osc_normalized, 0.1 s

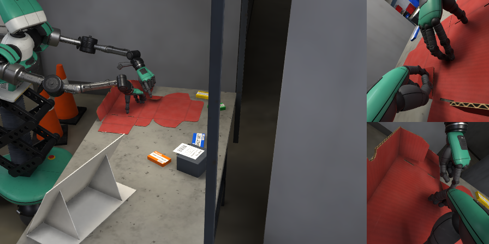R 692 -36 794, 3 2 -100, 24 97 3, 96, tips 15 -13 122, 21 106 124, 4 107 125, -13 107 122, -28 104 102. L 733 122 800, 25 -1 -97, -61 77 -17, 0, tips 33 -78 94, 27 -107 122, 5 -40 64, -10 -38 59, -22 -38 54. Base. Camera 1364 -2209 2071, -16 84 -52, 98 18 0

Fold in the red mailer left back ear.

[0.000, 0.000, 0.000, 0.000, 0.000, 0.000, -1.00, 0.000, 0.000, 0.000, 0.000, 0.000, 0.000, 0.000, 0.000, 0.000, 0.000, 0.000, 0.000, 0.000, 0.000, 0.000, 0.001, 0.090, 0.084, 0.000, 0.000, 0.000, 1.00, 0.000, 0.000, 0.000, 0.000, 0.000, 0.000, 0.000, 0.000, 0.000, 0.000, 0.000, 0.000, 0.000, 0.000, 0.000, 0.000, 0.000, 0.000]
